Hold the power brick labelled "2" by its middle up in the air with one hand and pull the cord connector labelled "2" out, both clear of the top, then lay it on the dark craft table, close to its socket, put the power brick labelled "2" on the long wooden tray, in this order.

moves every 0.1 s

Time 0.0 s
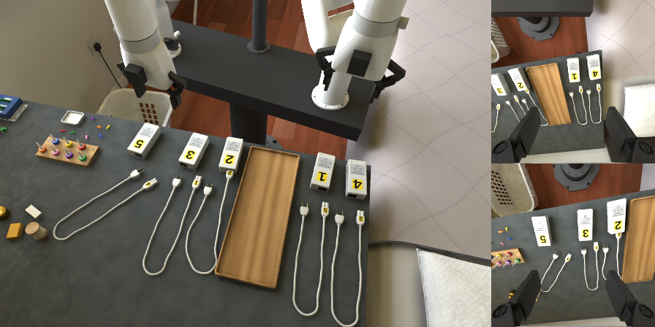C556 R448640391500600500592500461089e421568494 L555624380500600500592500461089e552572485

R500500500500500500477 L500500500500500500460
R503503500499500500500 L500500500500514500460
R509507500497499501500 L500500500500535500460
R516513500495498502500 L501500500500549500463
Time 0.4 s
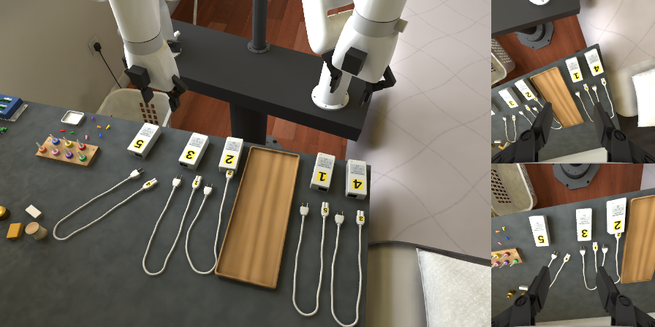C556 R450642391499600497592500461066e421568495 L555623380500600500575500433048e554572486

R522517500493497502500 L500500500500555500500
R523520500493497502500 L500500500500554500500
R524521500492497502500 L500500500500554500500
R526520500492497502500 L500501500500555500500
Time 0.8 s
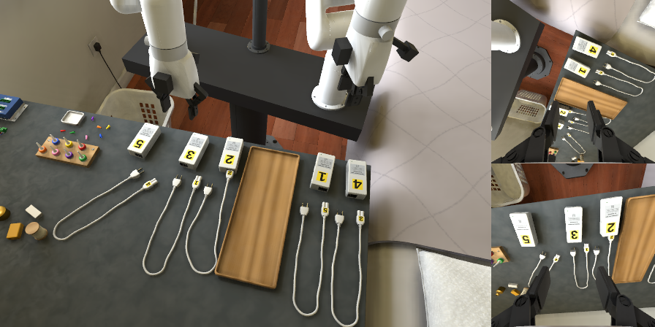C556 R460650391496599487594499466066e423568496 L555623379500600500505500400040e563570485

R525521500492497503500 L500500500500555500500
R524520499491497503500 L500500500500554500500
R525521500492497502500 L500500500500554500500
R525520500492497502500 L488505497500545500500
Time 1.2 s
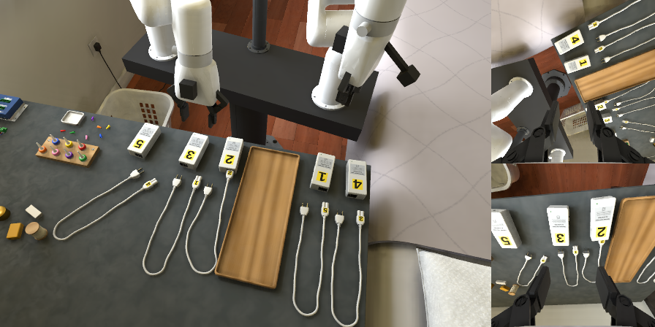C556 R471658391493597476595499470066e425568495 L555623379500600500433500426040e570569485

R524521500492497502500 L469513490500531500500
R524522500492497502500 L455518486500522500500
R524520499491497502500 L451518486500519500500
R524522500492497502500 L453518485500519500500
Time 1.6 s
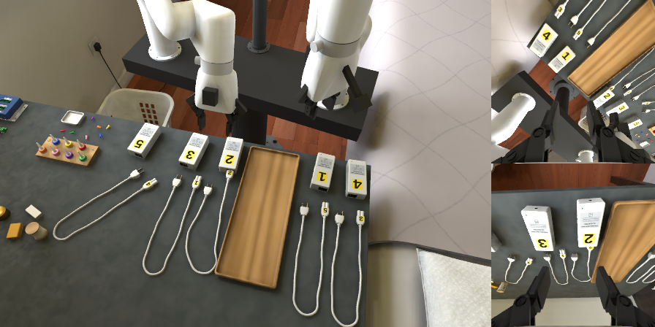C556 R481667391491593465596499474066e428570491 L537631374500600501413500451040e572566476

R523522500492497502500 L451519485499519500500
R519524499492497503500 L452519485499519500500
R516525500492497503500 L452518485499518501500
R510523500493497502500 L452518485500518501500
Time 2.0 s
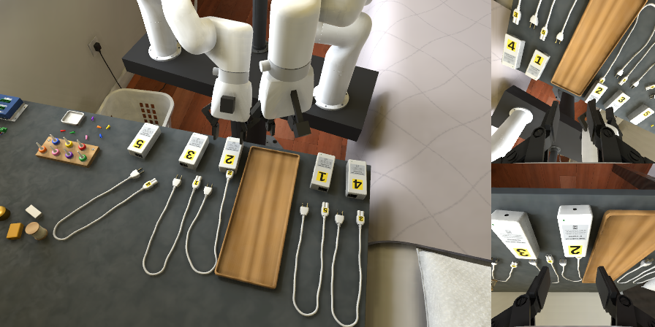C556 R488677390490589455598500478066e432573485 L517638368500600500403500477040e570563462

R504519500494498501500 L452518485500519501500
R500511499 L464514489499514500500
R500504500 L483506495
L497500498499501501500
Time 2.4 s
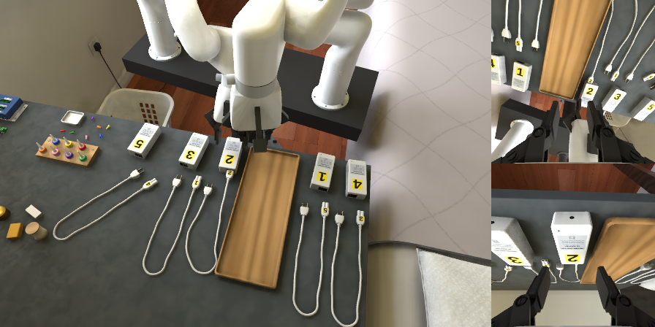C556 R489681390490587451598500479066e434575483 L505643365501600500400501493040e566564450

hold
hold
hold
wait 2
L501500500
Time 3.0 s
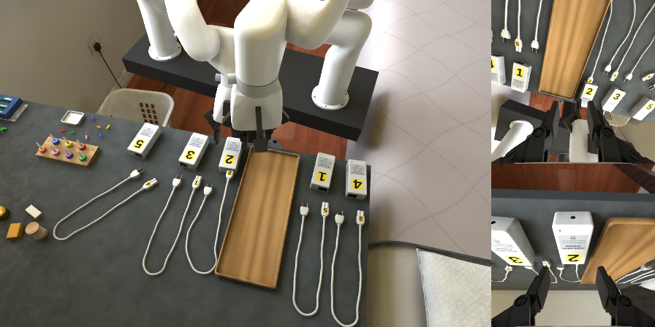C556 R489681390490587451598500479066e434575483 L505643365500600500400500493040e566564451

hold
hold
hold
R500510500 L487505496500505500500
R500519500 L473511492500510500500
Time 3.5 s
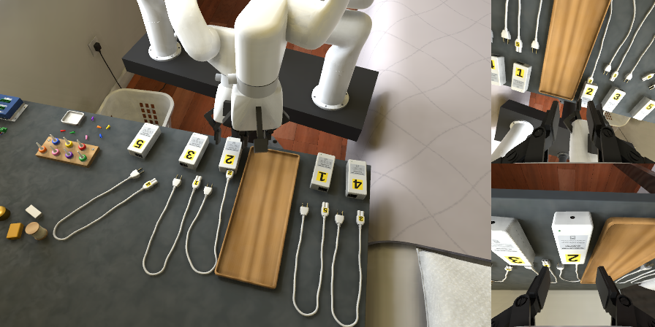C556 R489681390490587451598500479066e434575483 L505643365500600500400500494040e566564450

R499527500 L463516490501515499500
R499523499 L464514489500515500500
R502521500 L466512489499513500500
R499517501 L474511492500510500500
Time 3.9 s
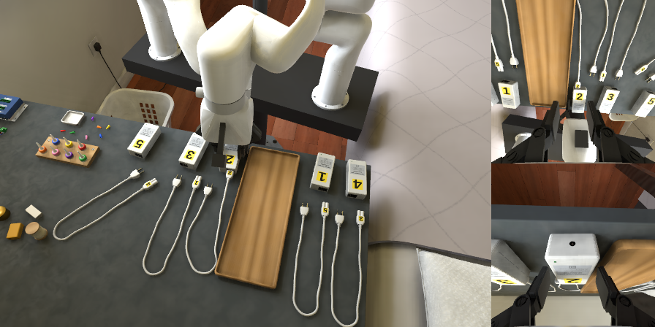C556 R489692390490587452598500479066e436579478 L489650360500600500401500515040e560567437

R500507499 L485505494
L495503498500502500500
L499500501
hold
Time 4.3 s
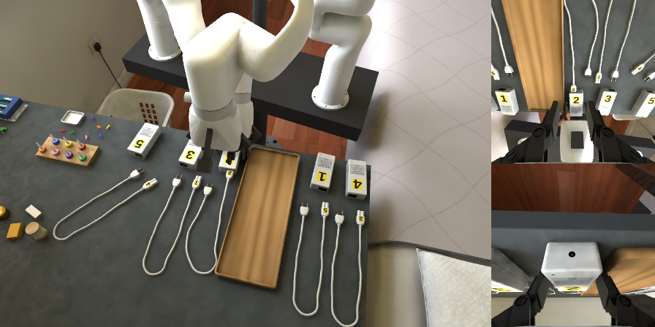C556 R489694390490587451598500479066e437580477 L485651359500600500402500521040e558568433

hold
hold
R500500500500500500460
R500500500500500500460
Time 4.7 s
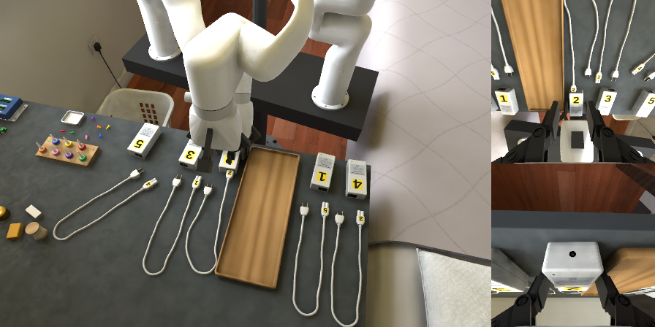C556 R489694390490587451598500479059e437580477 L485651359500600500402500520040e558568433

R500500500500500500460
R500501500500500500460
R500500500500500500490
R500500500500500500490
R500497500500500500490 L500503502
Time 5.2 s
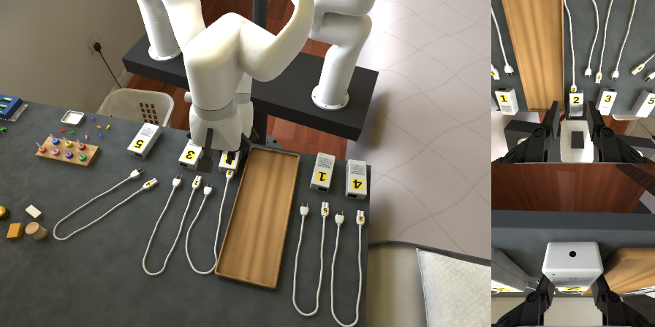C556 R489694390490587451598500479049e437580477 L485651359500600500402500520040e559568433

R500491500 L501508506501500500500
R500481499 L502516512503500500500
R501471499 L504523517505500499500
R500468500 L504526518505500499500
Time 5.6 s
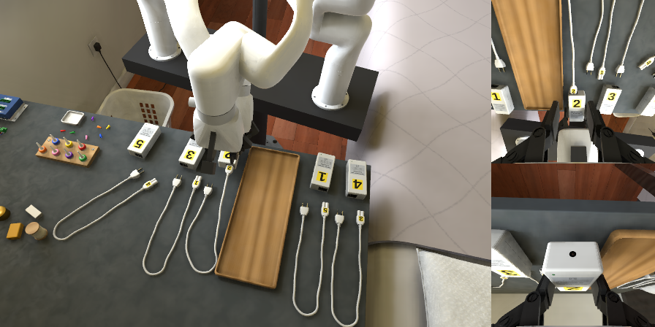C556 R489686390490587451598500479049e435577480 L486659364501600505402500520040e559568434

R500467500 L503524517504500499500
R500471500 L502518514504500500500
R500477500 L502513510503500500500
R500486500 L503508505
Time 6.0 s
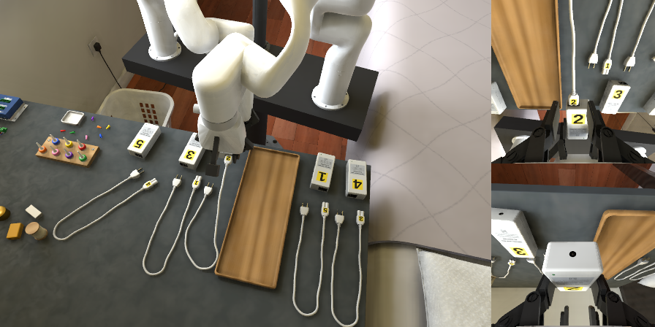C556 R489675390490587452598500479049e433573486 L487666369502599510402500520040e558568433

L501504503
R500497499
hold
R501499500
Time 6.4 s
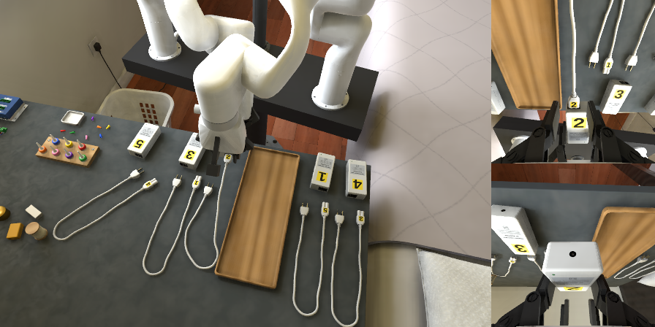C556 R489674390490587451598500479049e432573487 L487666370502599510402500520040e558568433

hold
hold
hold
L499500500
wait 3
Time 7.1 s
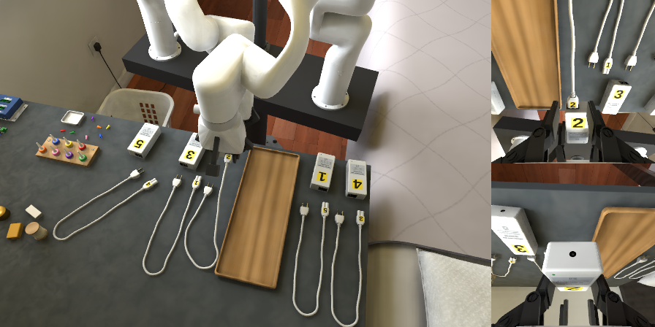C556 R489674390490587451598500479049e433573487 L487666370502599510402500520040e558568433

L501511502
L501520504
L502523505
L500514501
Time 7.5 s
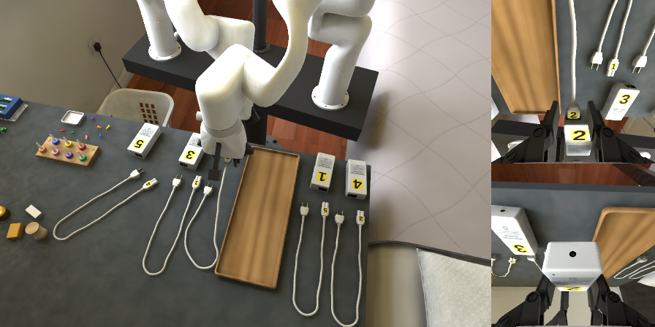C556 R489674390490587451598500479049e433573487 L487673371502599510402500520040e558569432

L500507501
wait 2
L500500500
hold
L500500500500500500460
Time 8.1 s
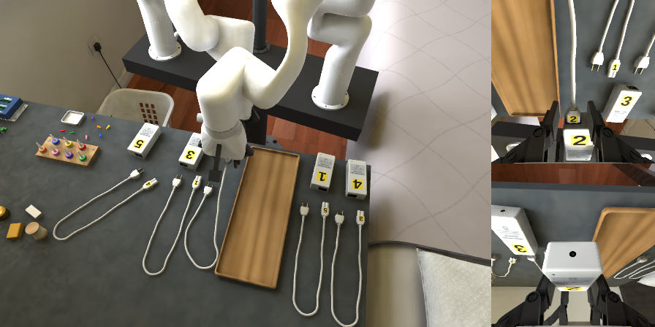C556 R489674390490587451598500479049e433573487 L487674371502599510402500520040e557569431

hold
hold
L500500500
hold
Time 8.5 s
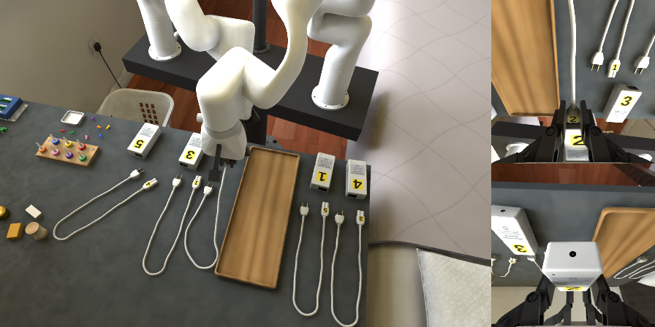C556 R489674390490587451598500479049e433573487 L487674371502599510402500520019e557569431

hold
L500500499
L500500498
L499500495
L499500492
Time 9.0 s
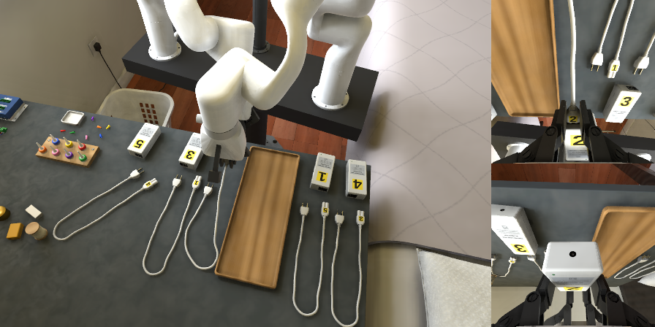C556 R489674390490587451598500479049e433573486 L487674371502599510402500520019e557569431

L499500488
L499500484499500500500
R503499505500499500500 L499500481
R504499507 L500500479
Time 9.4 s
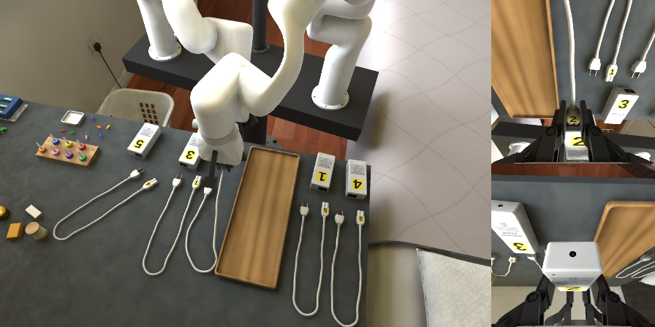C556 R488674388489587451598500478049e432573486 L486675368503599512402500522019e556571427

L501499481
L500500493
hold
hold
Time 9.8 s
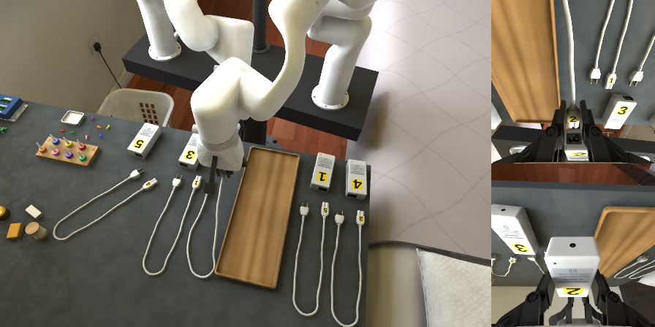C556 R488674390490587451598500479049e432573487 L486674363502599510402500521019e555572426

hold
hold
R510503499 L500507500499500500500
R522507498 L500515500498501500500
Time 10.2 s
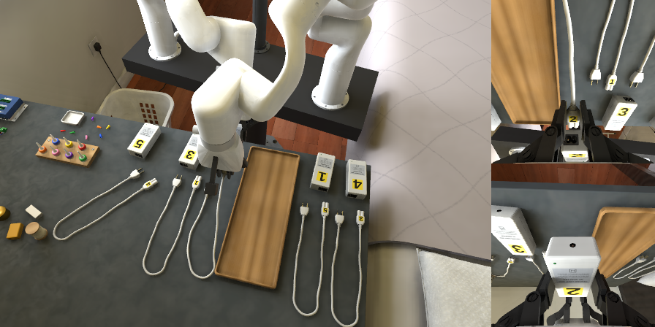C556 R491675390490587451598500479049e433573486 L486676363502600509402500521019e555572426

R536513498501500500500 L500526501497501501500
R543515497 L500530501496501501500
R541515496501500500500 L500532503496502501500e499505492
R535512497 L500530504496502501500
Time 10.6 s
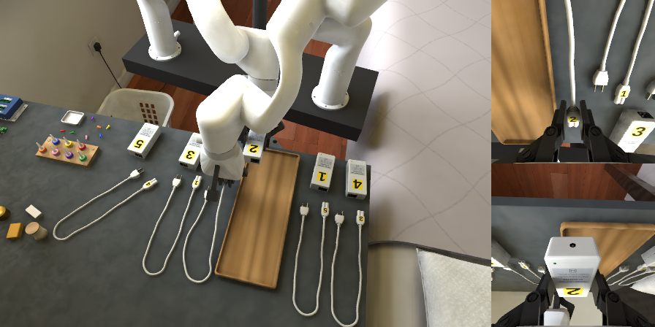C556 R506681388490588453598500479049e440581477 L486687364502600505403500523019e554574422

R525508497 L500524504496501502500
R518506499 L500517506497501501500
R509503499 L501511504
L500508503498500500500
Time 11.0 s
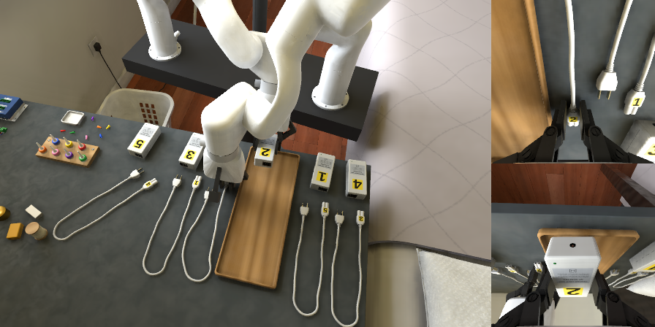C556 R514684387490588453598500479049e445585474 L486695365500600501403500524019e553575421

L501504501499500500500
L501502502
hold
hold
L501502501500500500513
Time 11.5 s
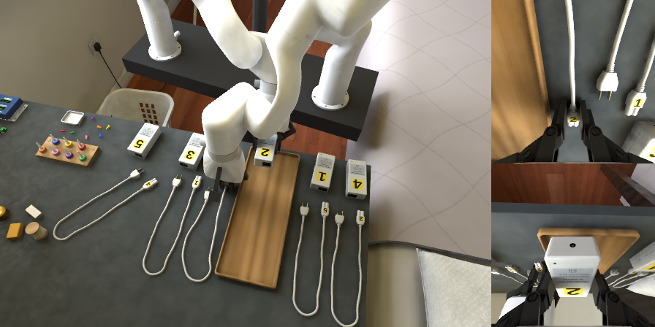C556 R514683387490588453598500479049e445585474 L486695366500600500403500524019e553575421

hold
hold
hold
L500500500e503501497
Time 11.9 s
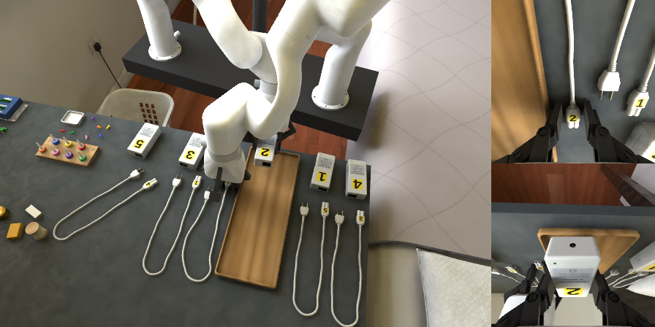C556 R514683387490588453598500479049e445585474 L486696366500600500403500524032e553575421

Le508502493
Le511503489
Le513504488
R501500495502501500500 L499492499
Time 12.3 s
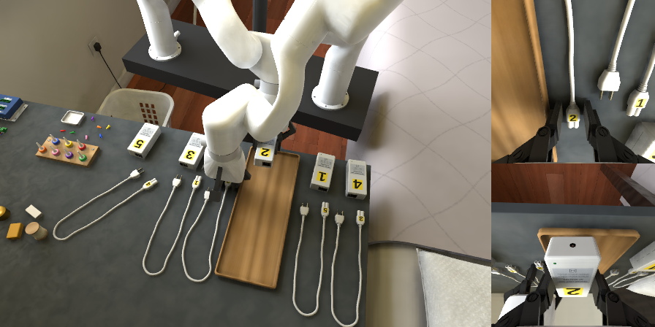C556 R514683387490588453598500479049e445585474 L486696366500600500403500524032e557576417

R501500488504501499500 L499482498
R499502480507502498500 L498467495
R499504474509502498500 L499459494e509490514
R500510477509502498500 L498451489e508491515
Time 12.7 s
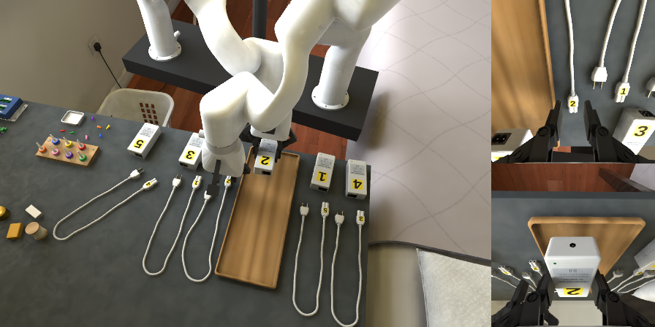C556 R514684380490592461597500477049e445591468 L486684364500600500403500524032e560573422

R501514483507501498500 L497449485
R501516492504501499500 L496448482
R500514496 L496448479
R501510500500500499500 L497455482
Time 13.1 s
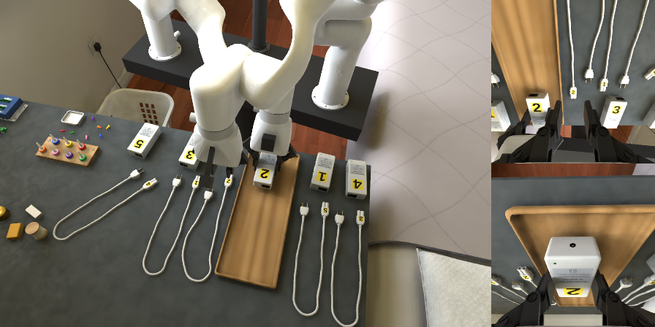C556 R514690375491594468597500475049e446598463 L485663357500600500403500524032e561571426

R501507501 L497466486
R499504499 L499481492
hold
hold
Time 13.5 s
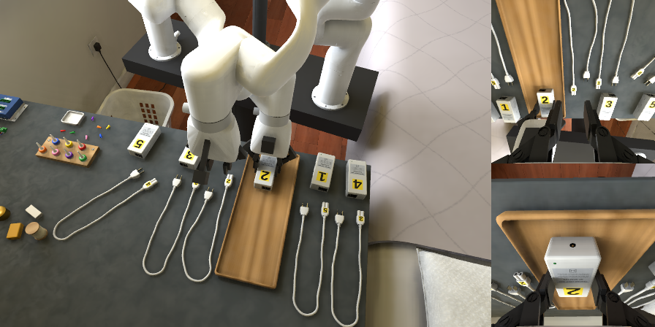C556 R514693375492594468597500475049e446599463 L484653354500600500403500524032e561571425

hold
R500501500500500500517
hold
hold
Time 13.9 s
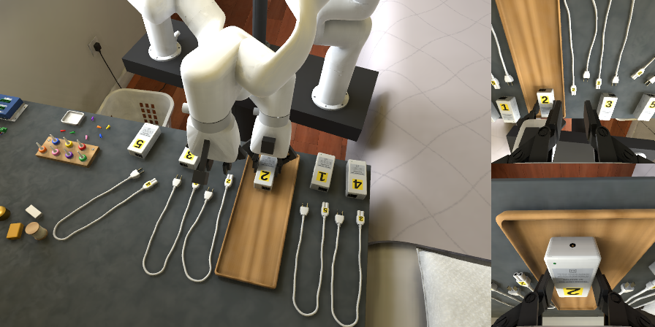C556 R514693375492595468597500475059e446599463 L484654354500600500403500524032e561571425

R500500501
hold
R500492502
R501483504
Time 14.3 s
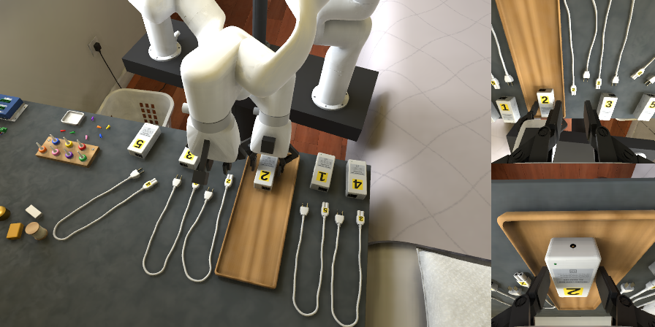C556 R514692376492595468597500475066e446598463 L484654354500600500403500524032e561571425

R503470506
R503463510
R502456512
R503451511
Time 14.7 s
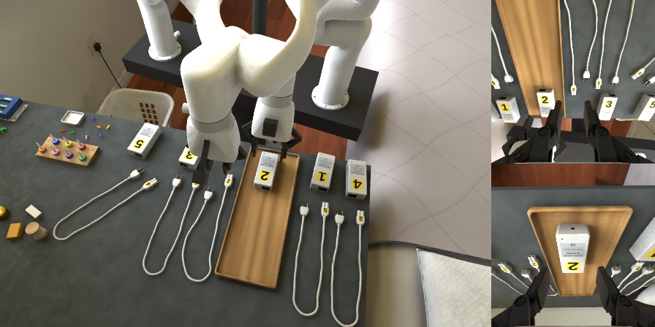C556 R515677379492594468597499475066e444591468 L484654354500600500403500524032e561571425

R503457511
R502468508
R500482504
hold
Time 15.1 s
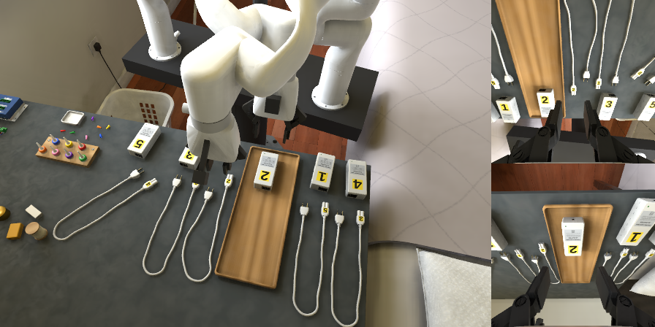C556 R516663383493594468597499475066e442585472 L484654354500600500403500524032e561571425

hold
R500501500
hold
hold
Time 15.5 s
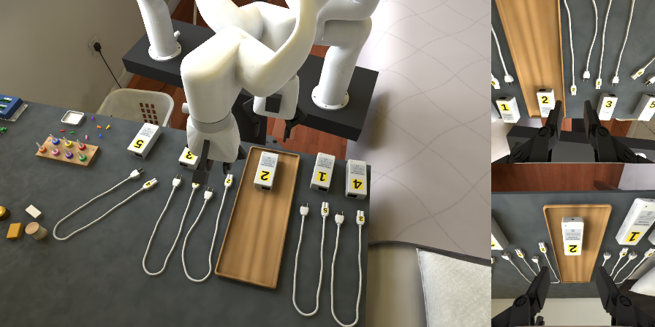C556 R516663383492594468597500475066e442586472 L484654354500600500403500524032e561571425

hold
hold
hold
hold
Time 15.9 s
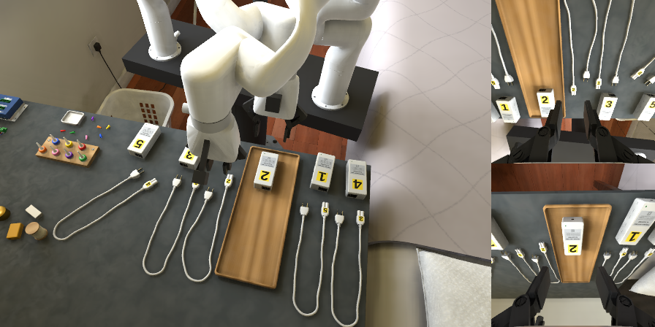C556 R516663383492594468597500475066e442586472 L484654354500600500403500524032e561571425

hold
hold
hold
hold
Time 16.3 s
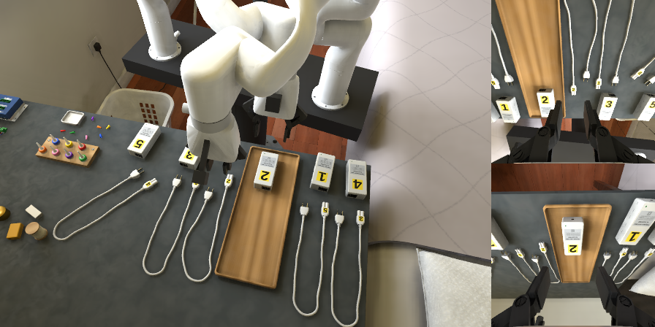C556 R516663383492594468597500475066e442586472 L484654354500600500403500524032e561571425

done
